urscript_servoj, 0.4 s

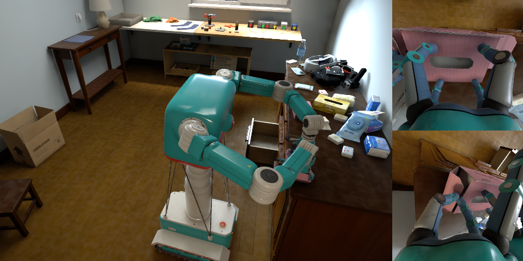R joints 79 44 -71 96 91 -64 -2, 496 -65 75, 5 41 -91, 39 84 39, 0, tips 0 -6 123, 98 0 106, 0 6 123, -58 0 123. L joints 88 24 -73 73 86 -91 26, 512 41 77, -2 3 -100, -77 64 4, 94, tips 0 54 123, 54 0 123, 0 -54 123, -54 0 123. Torso joints 317. Base. Camera 299 -1032 924, -24 78 -58, 96 29 0
servoj([1.3796, 0.7740, -1.2405, 1.6677, 1.5912, -1.1131, -0.0341]) # right
rq_move(255) # right
set_thumb([0.000, -0.006, 0.123]) # right
set_index([0.098, 0.000, 0.106]) # right
set_middle([0.000, 0.006, 0.123]) # right
set_ring([-0.058, 0.000, 0.123]) # right
servoj([1.5423, 0.4152, -1.2656, 1.2698, 1.5021, -1.5817, 0.4564]) # left
rq_move(64) # left
set_thumb([0.000, 0.054, 0.123]) # left
set_index([0.054, 0.000, 0.123]) # left
set_middle([0.000, -0.054, 0.123]) # left
set_ring([-0.054, 0.000, 0.123]) # left
set_torso([0.317])
set_base([0.000, 0.000, 0.0000])

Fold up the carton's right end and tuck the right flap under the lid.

servoj([1.2281, 0.8168, -1.1488, 1.6237, 1.7578, -0.9725, 0.0803]) # right
set_thumb([0.000, -0.004, 0.121]) # right
set_index([0.099, 0.000, 0.106]) # right
set_middle([0.000, 0.004, 0.121]) # right
servoj([1.5390, 0.4065, -1.2713, 1.2534, 1.5037, -1.5850, 0.4493]) # left
set_index([0.053, 0.000, 0.123]) # left
set_middle([0.000, -0.053, 0.124]) # left
set_base([0.000, 0.000, -0.0004])
